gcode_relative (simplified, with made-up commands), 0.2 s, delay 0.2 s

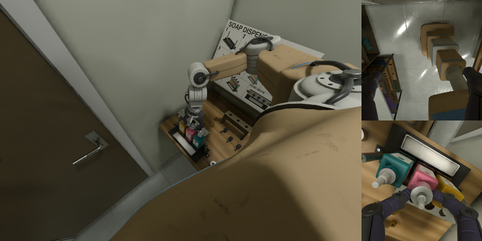R 315 -334 995, 0 0 -100, 90 44 0, 27, tips 0 -22 146, 0 21 146. L 332 230 1363, -18 0 -98, 0 -100 0, 126, tips 0 75 146, 0 -74 147. Base. Head -40 55. Camera 70 -47 1582, 44 -37 -82, -64 -77 0

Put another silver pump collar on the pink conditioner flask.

T1 G91 G1 X0.0 Y0.0 Z0.0 A0.0 B0.1 C7.9 S28.6
T1 M100 (thumb) 0.0 -9.2 2.1
T1 M100 (index) 0.0 11.7 2.7
